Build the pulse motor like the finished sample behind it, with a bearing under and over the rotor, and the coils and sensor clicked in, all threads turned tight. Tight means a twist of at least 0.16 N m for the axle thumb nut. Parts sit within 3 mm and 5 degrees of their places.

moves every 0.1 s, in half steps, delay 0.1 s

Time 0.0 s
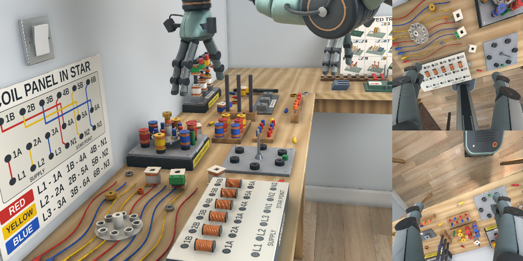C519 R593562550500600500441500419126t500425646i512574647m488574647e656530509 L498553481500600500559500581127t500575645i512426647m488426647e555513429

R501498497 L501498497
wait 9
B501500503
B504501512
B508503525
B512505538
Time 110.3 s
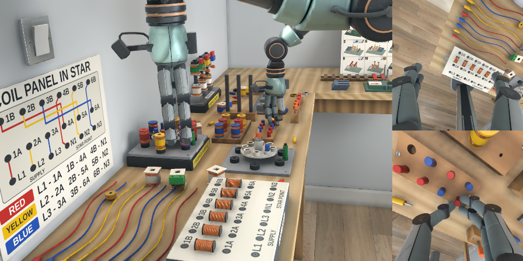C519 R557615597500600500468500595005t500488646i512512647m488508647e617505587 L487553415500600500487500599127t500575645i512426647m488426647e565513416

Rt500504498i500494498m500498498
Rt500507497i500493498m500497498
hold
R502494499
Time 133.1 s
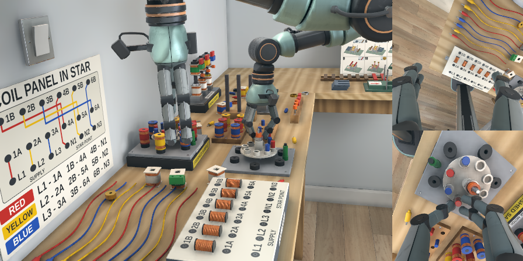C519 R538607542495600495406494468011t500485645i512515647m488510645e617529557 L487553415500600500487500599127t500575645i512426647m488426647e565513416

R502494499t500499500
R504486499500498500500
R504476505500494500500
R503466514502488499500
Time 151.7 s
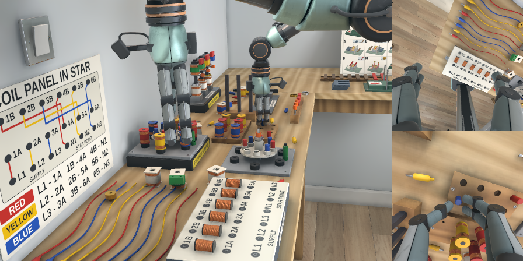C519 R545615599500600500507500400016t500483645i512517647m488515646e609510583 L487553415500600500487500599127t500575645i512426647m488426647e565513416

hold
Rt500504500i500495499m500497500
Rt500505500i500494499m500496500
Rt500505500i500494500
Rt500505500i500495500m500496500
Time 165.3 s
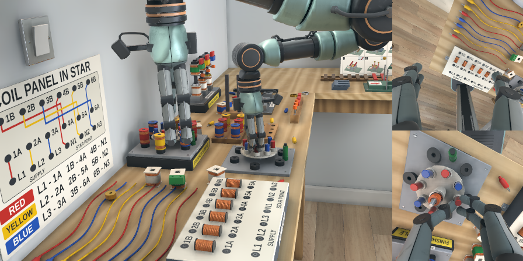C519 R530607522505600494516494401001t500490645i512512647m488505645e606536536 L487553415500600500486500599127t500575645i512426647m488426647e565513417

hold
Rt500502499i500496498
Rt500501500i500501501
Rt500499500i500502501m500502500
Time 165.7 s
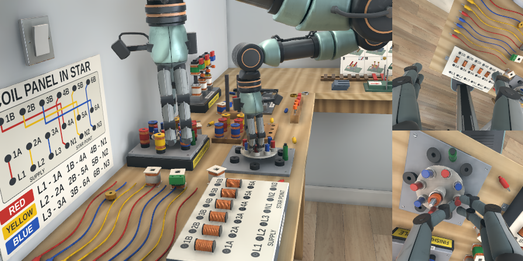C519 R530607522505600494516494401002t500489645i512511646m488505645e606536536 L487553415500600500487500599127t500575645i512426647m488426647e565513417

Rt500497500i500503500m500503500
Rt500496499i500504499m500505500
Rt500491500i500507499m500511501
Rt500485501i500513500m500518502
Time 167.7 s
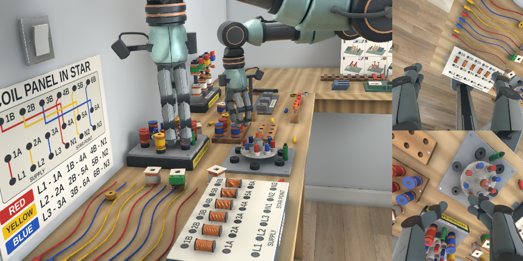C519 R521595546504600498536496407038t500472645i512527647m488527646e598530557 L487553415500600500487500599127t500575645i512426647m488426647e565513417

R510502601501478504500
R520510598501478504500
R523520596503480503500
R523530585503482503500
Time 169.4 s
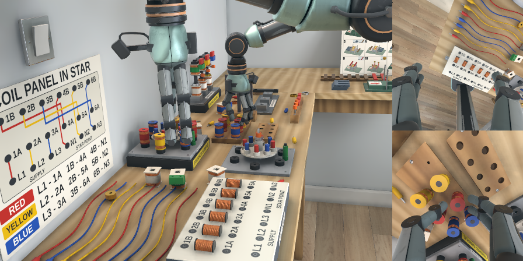C519 R525608585500600500563500422038t500472645i512527647m488527646e598519574 L487553415500600500487500599127t500575645i512426647m488426647e565513416

R502510499
R504504499502500499500
hold
hold
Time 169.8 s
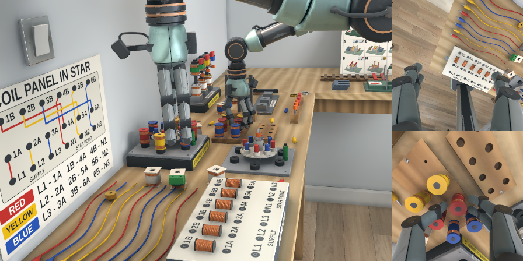C519 R525612585500600500563500422038t500472645i512527647m488527646e597520572 L487553415500600500487500599127t500575645i512426647m488426647e565513416

R502496499
Rt500504500i500496500m500496500
Ri500495500m500495500
Rt500505500i500495500
Rt500504500i500495500m500495500
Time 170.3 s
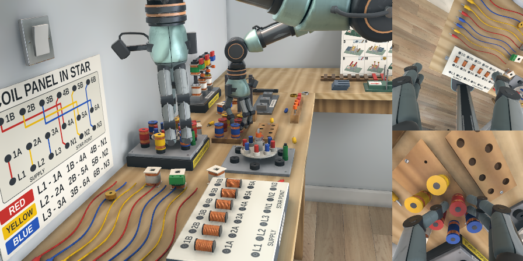C519 R525612585500600500563500422031t500475645i512523647m488523646e597520572 L487553415500600500487500599127t500575645i512426647m488426647e565513416

Rt500504500i500495500m500495500
Rt500504500i500495500m500495500
Rt500502500i500495500m500495500
Rt500499500i500500499m500495500
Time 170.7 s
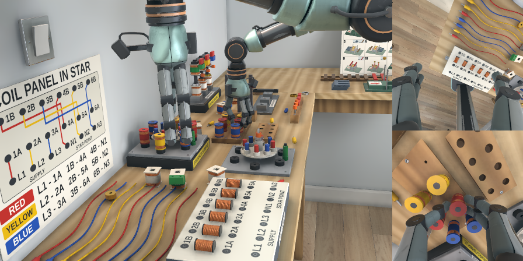C519 R525612585500600500563500422023t500479646i512519647m488518647e597520572 L487553415500600500487500599127t500575645i512426647m488426647e565513416

Rt500503499i500497499m500498499
Rt500509497i500494498m500496498
Rt500513495i500491497m500494497
Rt500510497i500493498m500495498
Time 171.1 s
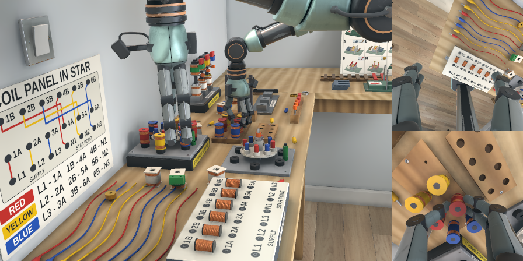C519 R525612585500600500563500422021t500479645i512518647m488517646e597520572 L487553415500600500486500599127t500575645i512426647m488426647e565513416

hold
R503488497m500494498
R505478496t500509497i500492498
R514464488500498500500
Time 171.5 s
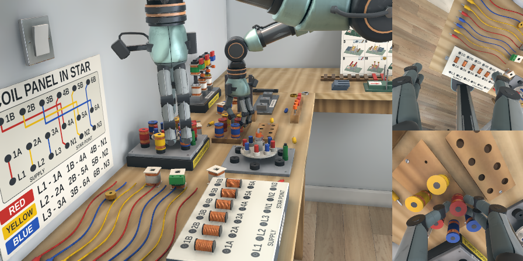C519 R525611584500600500563500422021t500480645i512519647m488517646e597520573 L487553415500600500487500599127t500575645i512426647m488426647e565513416

R529454476500496500500t500510497i500491497
R549450457500494500500m500493498
R564454440498492501500t500512496i500490497m500492498
R572468428497492499500i500489496m500492497
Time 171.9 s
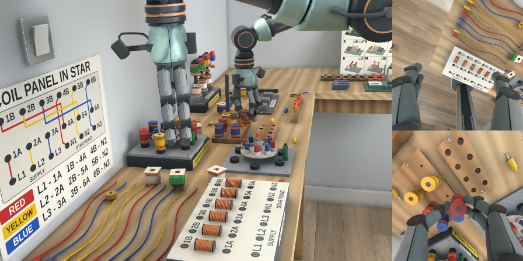C519 R533602578500600501566500425020t500480645i512518647m488517646e605515579 L487553415500600500487500599127t500575645i512426647m488426647e565513416

R572482422497492499500
R565492414499492498500
R552496408499492498500
R533500400497492499500
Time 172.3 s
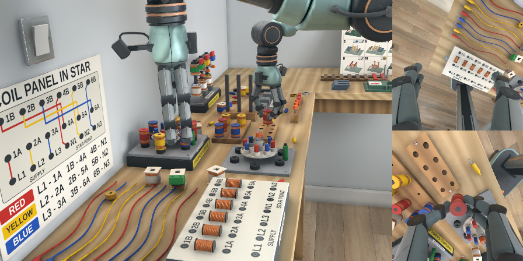C519 R547599561501600500570499429020t500480645i512518647m488517646e618511581 L487553415500600500486500599127t500575645i512426647m488426647e565513416

R521504397497492499500
R512512407500492500500
R509522419500494500500
R507524448499496498500
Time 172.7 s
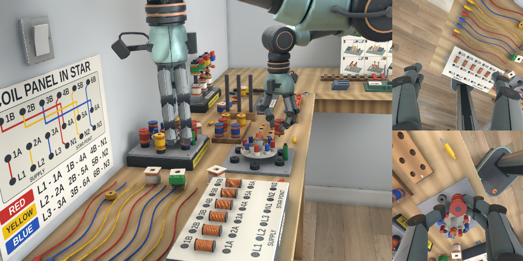C519 R551601541501600499574499433020t500480645i512518647m488517646e625524563 L487553415500600500487500599127t500575645i512426647m488426647e565512416

R506520472499496498500
R504510490
hold
hold
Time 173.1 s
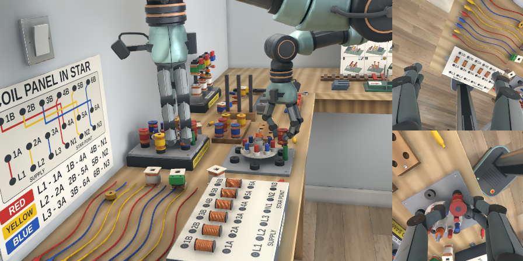C519 R551605535502600499575498434020t500480645i512518647m488517646e627529552 L487553415500600500487500599127t500575645i512426647m488426647e565512416

hold
R502504499503500501500t500517493i500486495m500489496
R502510499t500530484i500476489m500478490
R502516499t500541473i500466482m500468483
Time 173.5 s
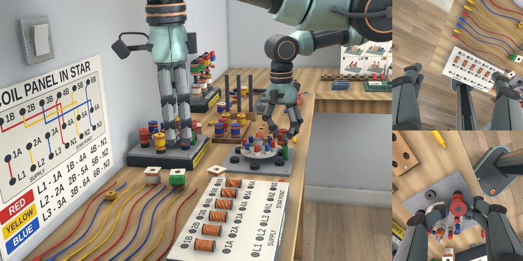C519 R552606536502600500575498434019t500481645i512518647m488516646e627529552 L487553415500600500487500599127t500575645i512426647m488426647e565513416

R502518499t500540473i500465481
R502520499i500464481m500468483
R502520499
R502520499
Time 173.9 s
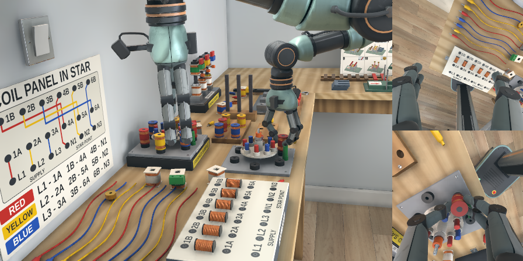C519 R551610536502600500575499434017t500483644i512518646m488516646e626530550 L487553415500600500487500599127t500575645i512426647m488426647e565513416

R504522499
R504528500
R503532501
R504530500
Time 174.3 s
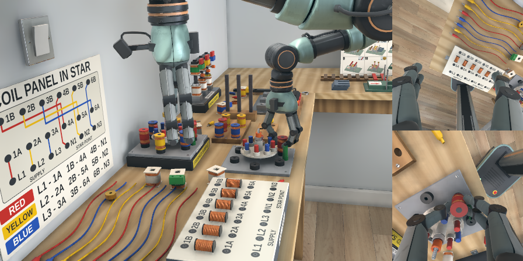C519 R551611536501600500576499435017t500483643i512518646m488516645e625531549 L488552414500600500487500599127t500575645i512426647m488426647e565512416

hold
hold
R504520500
R504510500
R504502500
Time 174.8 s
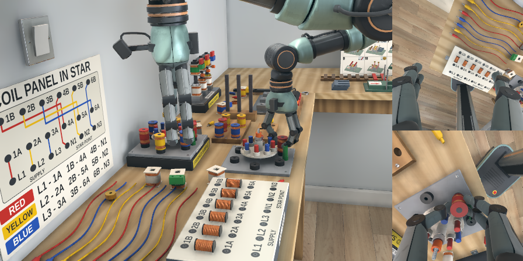C519 R551611536502600500576499434017t500483643i512518646m488516645e625531549 L487553414500600500486500599127t500575645i512426647m488426647e564512416

R504494500
R504494500501500502500
hold
R504494499
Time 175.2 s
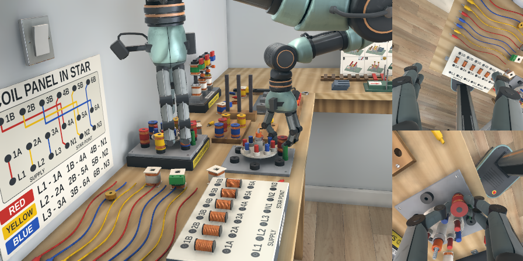C519 R551611536502600500575498434017t500483643i512518646m488516646e626531549 L487553415500600500486500599127t500575645i512426647m488426647e564513416

hold
Rt500531483i500472488m500475488
R504498499t500511496i500490497m500491497
Rt500499500i500501500m500501500
Rt500498500i500502500m500502500
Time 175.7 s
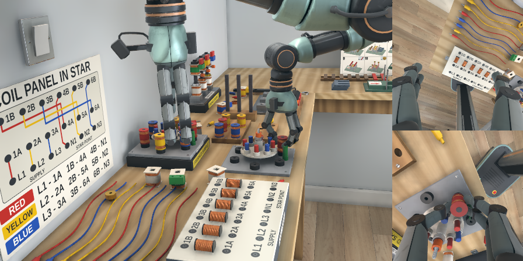C519 R551610536502600500575499434019t500482644i512519646m488516646e626530549 L487553415500600500487500599127t500575645i512426647m488426647e565513416

Rt500498500i500503500m500503500
R503494501t500497500i500504500m500504500
R503484501t500493500i500506500m500509500
R500468504500502500500t500492501m500510500
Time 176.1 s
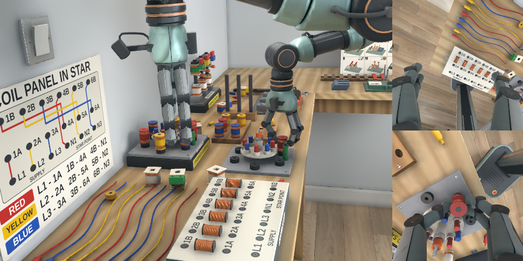C519 R551610536501600500575499434027t500478644i512523647m488520646e626530549 L487553415500600500487500599127t500575645i512426647m488426647e565513417

R496456512500504500500t500496501m500506500
R490454534500506500500
R480460558501508502500
R472474580501510502500
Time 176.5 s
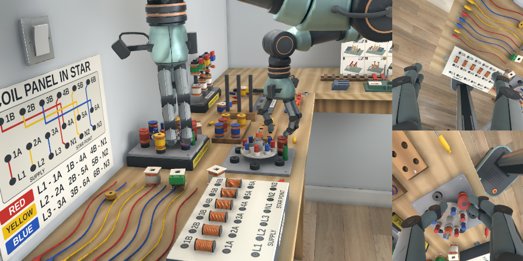C519 R550601541501600500573499432038t500472645i512527647m488528646e626527557 L487553414500600500487500599127t500575645i512426647m488426647e565512417

R469488594500512500500t500499500
R465492602500512500500
R465496600500510500500
R465496600501510502500
